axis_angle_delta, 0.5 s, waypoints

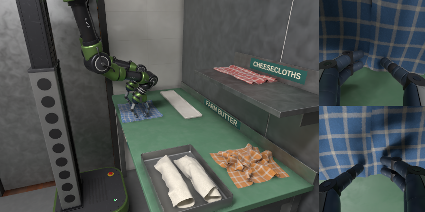R 366 -73 823, 3 0 -100, 100 0 3, 30, tips 0 -24 146, 12 23 147, -12 23 147. L 370 165 823, 3 0 -100, -100 0 -3, 30, tips 0 24 146, 12 -23 147, -12 -23 147. Base. Camera 103 -1269 1393, 28 88 -39, 95 -31 -1

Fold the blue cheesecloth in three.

right position: 0.2 0.0 0.0; rotation: -0.91 -0.40 -0.08 0.3; thumb: 0.0 0.0 0.0; index: 0.0 0.0 0.0; middle: 0.0 0.0 0.0
left position: 0.1 0.0 0.0; rotation: -0.25 0.97 -0.02 0.6; gripper: 3.0; thumb: 0.0 0.0 0.0; index: 0.0 0.1 0.0; middle: 0.0 -0.1 0.0
base: 0.0 0.1 0.0
